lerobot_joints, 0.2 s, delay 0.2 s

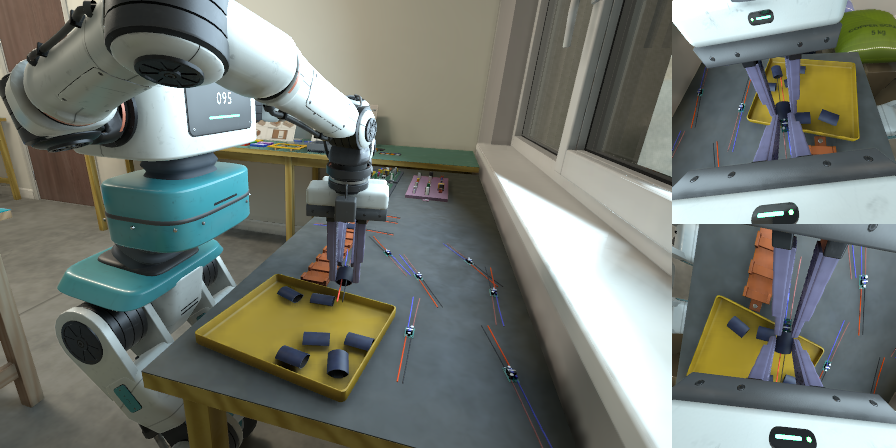R joints 108 23 -113 107 -76 65 -22, 402 -45 72, -2 10 -99, 98 17 0, 30. L joints 85 46 -99 122 -96 37 -6, 396 -9 83, 12 -69 -72, -99 -17 0, 16. Torso joints 280. Base. Camera 545 -613 378, -26 90 -34, 96 29 3
{"right_j1.pos": 107.9, "right_j2.pos": 23.0, "right_j3.pos": -113.4, "right_j4.pos": 107.0, "right_j5.pos": -75.7, "right_j6.pos": 64.7, "right_j7.pos": -22.4, "right_grip.pos": 24, "left_j1.pos": 84.8, "left_j2.pos": 46.0, "left_j3.pos": -99.3, "left_j4.pos": 121.5, "left_j5.pos": -95.6, "left_j6.pos": 36.9, "left_j7.pos": -6.0, "left_grip.pos": 12, "t1.pos": 280.3, "forward.pos": 0.0, "left.pos": 0.0, "turn_left.pos": 0.0}

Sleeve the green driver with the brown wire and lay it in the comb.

{"right_j1.pos": 107.9, "right_j2.pos": 23.0, "right_j3.pos": -113.4, "right_j4.pos": 107.0, "right_j5.pos": -75.7, "right_j6.pos": 64.7, "right_j7.pos": -22.4, "right_grip.pos": 21, "left_j1.pos": 83.7, "left_j2.pos": 51.2, "left_j3.pos": -99.6, "left_j4.pos": 123.3, "left_j5.pos": -93.2, "left_j6.pos": 36.6, "left_j7.pos": -11.3, "left_grip.pos": 12, "t1.pos": 280.3, "forward.pos": 0.0, "left.pos": -0.1, "turn_left.pos": 0.0}
